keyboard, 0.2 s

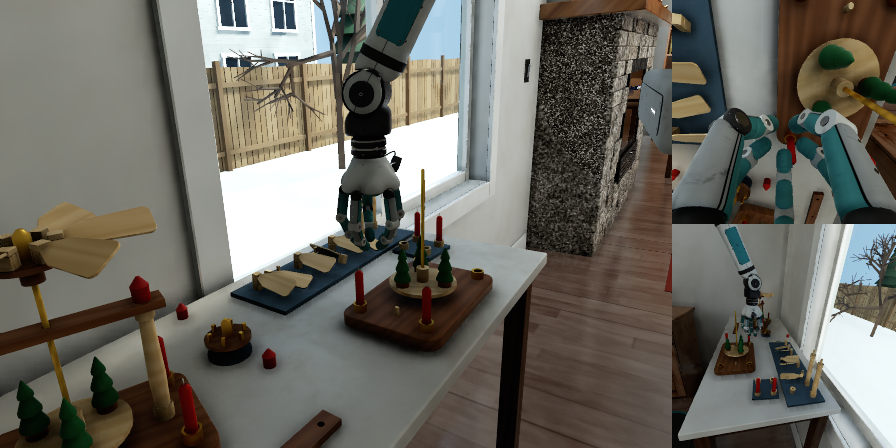R 48 290 788, 0 100 0, 4 0 -100, 29, tips 0 -23 147, 21 -7 146, 13 18 146, -13 18 146, -22 -7 147. Base. Camera 423, -2 31 95, 100 5 0

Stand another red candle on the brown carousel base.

> d23 r4 w47
